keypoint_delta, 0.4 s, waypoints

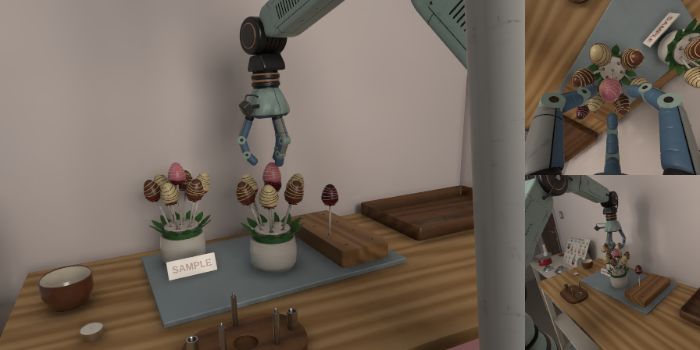R 9 152 844, 1 100 2, -54 -1 84, 52, tips 0 -34 147, 29 17 147, -29 17 146. Base. Camera 415, -1 22 98, 100 5 0

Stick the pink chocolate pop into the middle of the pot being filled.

R500444502501500492496501500t500500500i500500500m500500500 B500500500
